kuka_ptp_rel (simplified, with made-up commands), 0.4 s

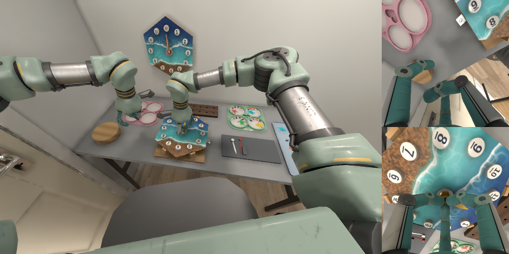R joints 100 14 -111 91 -105 84 -109, 504 -31 74, 0 0 -100, 93 -37 0, 6, tips 0 -11 132, 9 5 132, -9 5 132. L joints 105 31 -105 102 -122 106 -85, 519 177 151, 10 16 -98, -49 -85 -19, 46, tips 0 -28 102, 28 -16 147, -28 -16 147. Torso joints 374. Base. Camera 104 -11 555, 64 -10 -76, -15 -99 0

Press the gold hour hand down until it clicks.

R: PTP_REL {A1 -0.78, A2 -0.14, A3 -0.28, A4 -0.17, A5 -0.46, A6 -0.59, A7 0.38}
R: GRIP(9.5)
R: SET_thumb({thumb_x 0.0, thumb_y -0.1, thumb_z 1.0})
R: SET_index({index_x 1.0, index_y 0.7, index_z 0.9})
R: SET_middle({middle_x -1.0, middle_y 0.2, middle_z 0.5})
L: PTP_REL {A1 -0.04, A2 -0.03, A3 -0.02, A4 -0.16, A5 0.02, A6 -0.03, A7 -0.11}
